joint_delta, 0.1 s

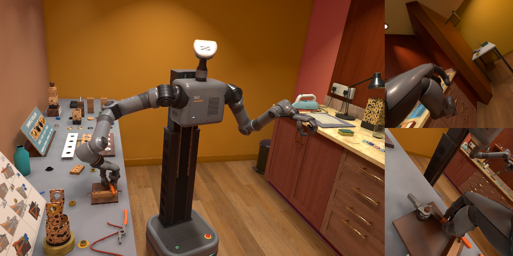R joints -42 58 33 98 104 -102 -117, 189 -551 57, 1 4 -100, -12 99 3, 5, tips 17 33 124, 24 56 125, 6 54 125, -14 42 56. L joints -7 33 15 137 16 -62 24, 529 401 309, 56 10 -82, -81 -14 -57, 14, tips 17 -25 108, 26 -67 109, 6 -44 75, -13 -40 66. Torso joints 685. Base. Camera 1395 -880 809, -79 50 -34, 51 86 9

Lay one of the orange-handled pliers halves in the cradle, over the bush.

R500500500500500500500503t500498500i500501500m500502500r500500500 L500500500500500500500501t500500500i500499500m500500500r500500499 B500500500
